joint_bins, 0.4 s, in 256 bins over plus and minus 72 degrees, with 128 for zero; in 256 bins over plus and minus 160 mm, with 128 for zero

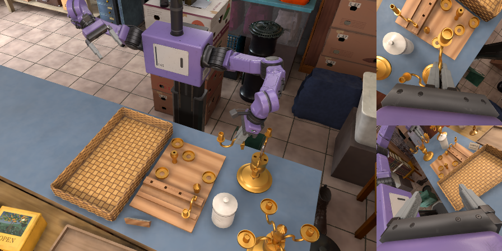R joints 142 68 79 110 120 88 -34, 399 -152 434, 16 74 -66, 88 -41 -24, 94. L joints 138 69 53 72 80 119 -107, 516 481 263, 11 -30 -95, -93 -37 0, 9. Torso joints 831. Base. Camera 1272 596 1101, -64 -28 -72, -40 92 1

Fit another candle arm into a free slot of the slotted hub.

128 128 128 128 128 128 128 255 145 130 113 121 113 155 78 0 128 128 128 128
